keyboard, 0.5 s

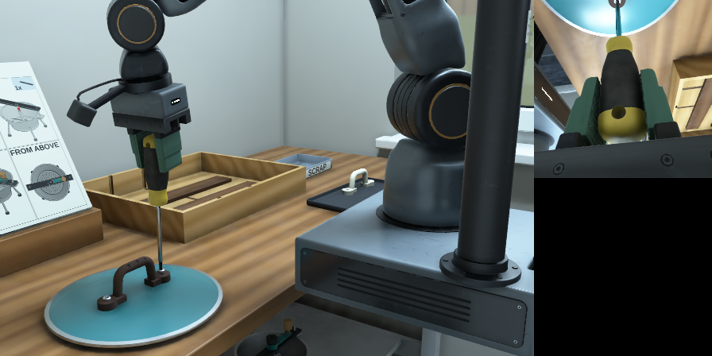R -154 166 758, 7 98 16, -84 -3 54, 32. Base. Camera 368, 0 25 97, 100 1 0

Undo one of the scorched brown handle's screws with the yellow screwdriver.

> a5 s1 i1 q49 x10
